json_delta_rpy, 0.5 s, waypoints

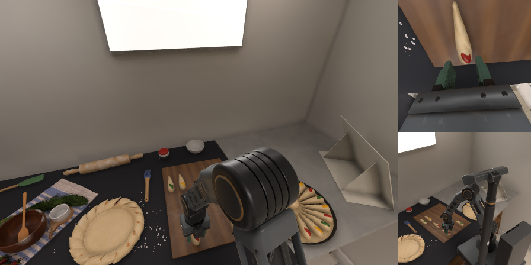R 384 141 65, -1 0 -100, 24 -97 0, 44. Base. Camera 29 159 739, 84 -8 -54, -9 -100 0

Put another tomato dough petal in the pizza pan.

{"arm": {"position": {"x": 2.3, "y": -1.0, "z": -40.5}, "rotation": {"roll": 0.1, "pitch": 0.5, "yaw": 0.0}}, "base": {"forward": 0.1, "left": 0.0, "turn_left": 0.0}}
